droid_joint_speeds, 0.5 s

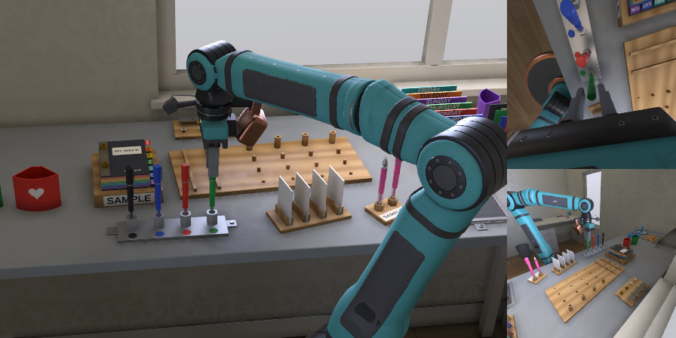R joints -56 -25 122 0 82 128, 250 286 148, 0 1 -100, 95 32 0, 25. Camera -1189 -23 1047, 84 13 -52, 17 -98 3

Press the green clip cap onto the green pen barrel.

[0.00, 0.00, -0.16, 0.00, 0.16, 0.00, 0.77]
